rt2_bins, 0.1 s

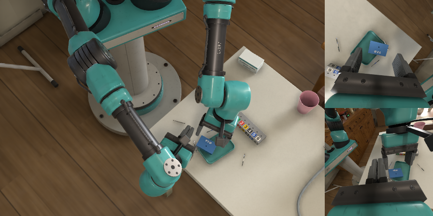R 709 -38 167, -55 80 -25, 83 56 -4, 1. L 725 41 92, 14 -36 -92, -75 -64 13, 78. Camera 1121 -281 1350, -40 16 -90, 42 91 -3

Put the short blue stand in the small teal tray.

0 127 127 128 128 128 128 255 129 127 123 129 131 125 44
